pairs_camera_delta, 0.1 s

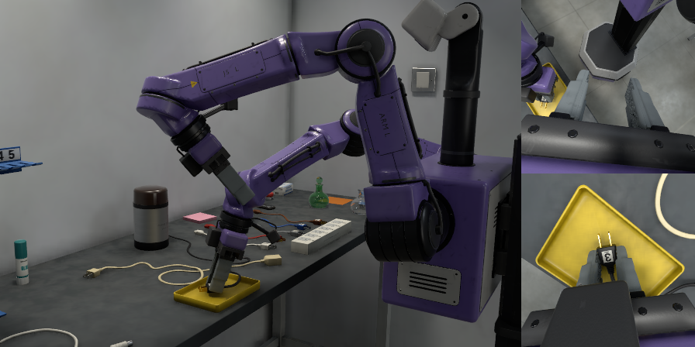R -95 231 1187, -31 95 9, -26 -17 95, 23. L -35 32 1005, 61 74 30, 26 17 -95, 48. Camera 1262, 1 -98 -18

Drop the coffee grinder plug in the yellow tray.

R: position x=+0 y=+1 z=+1 rotation rx=+0.0 ry=+0.0 rz=+0.1 grip=+20 | L: position x=+0 y=+0 z=+0
